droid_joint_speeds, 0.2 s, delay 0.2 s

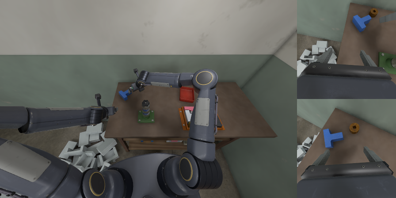R joints 9 58 45 83 100 -45 39, 636 -16 116, 49 23 -84, 42 -91 -1, 110. L joints 19 24 29 131 63 -31 103, 472 179 117, 64 -3 -77, -5 -100 0, 90. Torso joints 511. Camera 49 -12 700, 62 -11 -77, -17 -99 0

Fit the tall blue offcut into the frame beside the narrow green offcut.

[-0.27, 0.37, -0.08, -0.42, -0.17, 0.17, -0.09, 0.00, 0.00, 0.00, 0.00, 0.00, 0.00, 0.00, 0.00, 0.18, 0.000]
